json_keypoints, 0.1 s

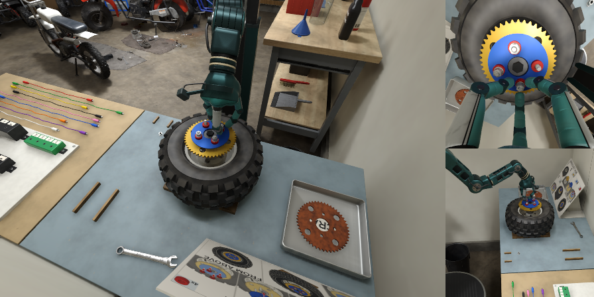R 592 85 218, 0 0 -100, -100 0 0, 24, tips 0 -20 153, 17 10 153, -17 10 153. Base. Camera 998 177 615, -62 -13 -77, -22 98 1
{"arm": {"points": [592.4, 84.9, 338.0, 613.8, 85.4, 217.9, 570.2, 85.4, 218.1], "thumb": [0.0, -20.3, 152.8], "index": [17.3, 10.0, 152.7], "middle": [-17.4, 10.0, 152.5]}, "base": [0.0, 0.0, 0.000]}

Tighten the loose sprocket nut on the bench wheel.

{"arm": {"points": [591.3, 85.1, 338.5, 612.3, 85.4, 218.4, 569.3, 85.5, 218.6], "index": [17.5, 9.5, 152.7], "middle": [-16.9, 9.6, 152.7]}, "base": [-0.1, 0.0, 0.000]}
